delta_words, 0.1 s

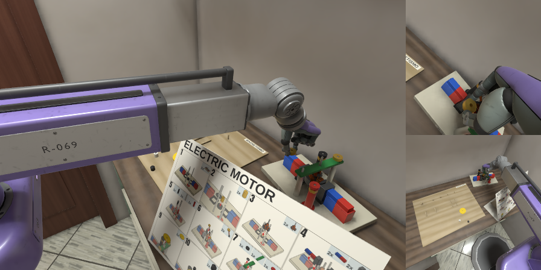R 238 424 532, 0 100 0, 80 0 60, 3, tips 15 32 121, 16 66 123, 7 32 70, -8 29 64, -17 31 56. Base. Camera 584, -2 57 82, 100 3 0

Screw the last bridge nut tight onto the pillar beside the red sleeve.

R right 20 near 41 tipnear 1 cw 1 close 3t501510496i501489498m500500500r500500499l501500501 B500500500
